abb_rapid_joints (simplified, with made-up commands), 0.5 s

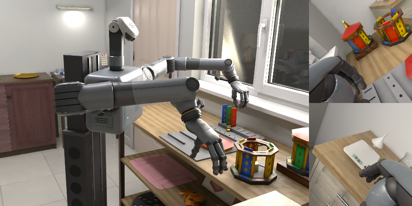R joints 47 102 -36 119 -107 77 -111, 500 -328 227, 0 0 -100, 85 -53 0, 96, tips 17 -13 122, 29 106 123, 6 107 125, -18 107 121. L joints 32 95 -30 80 130 -62 -53, 561 512 189, 8 -7 -99, -74 66 -11, 18, tips 17 -29 123, 25 -65 124, 6 -64 124, -13 -40 66. Torso joints 611. Base. Camera 601 -1248 665, -28 92 -27, 96 29 2
T_ROB_R: MoveAbsJ [47.0,102.5,-35.8,119.0,-107.1,77.1,-110.6], v10, fine, tool0;
T_ROB_R: g_MoveTo 96.0;
T_ROB_R: Set_thumb [16.9,-12.7,121.9];
T_ROB_R: Set_index [29.1,106.0,123.5];
T_ROB_R: Set_middle [5.6,107.0,124.6];
T_ROB_R: Set_ring [-18.0,106.8,121.1];
T_ROB_L: MoveAbsJ [31.9,95.2,-30.2,79.9,130.0,-62.3,-53.3], v10, fine, tool0;
T_ROB_L: g_MoveTo 18.2;
T_ROB_L: Set_thumb [17.0,-29.4,123.5];
T_ROB_L: Set_index [25.1,-64.6,124.4];
T_ROB_L: Set_middle [5.6,-63.6,124.2];
T_ROB_L: Set_ring [-13.1,-40.1,66.3];
Set_torso [610.6];
Set_base [0.0,0.0,0.0];

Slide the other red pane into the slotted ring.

T_ROB_R: MoveAbsJ [47.1,102.5,-35.8,119.0,-107.0,77.3,-110.7], v10, fine, tool0;
T_ROB_L: MoveAbsJ [36.7,89.6,-31.3,57.5,130.2,-77.4,-69.1], v200, fine, tool0;
T_ROB_L: g_MoveTo 18.5;
T_ROB_L: Set_thumb [17.0,-29.5,123.5];
T_ROB_L: Set_index [25.5,-64.7,124.4];
T_ROB_L: Set_middle [5.6,-64.4,123.6];
T_ROB_L: Set_ring [-13.4,-40.9,65.6];
Set_torso [609.6];
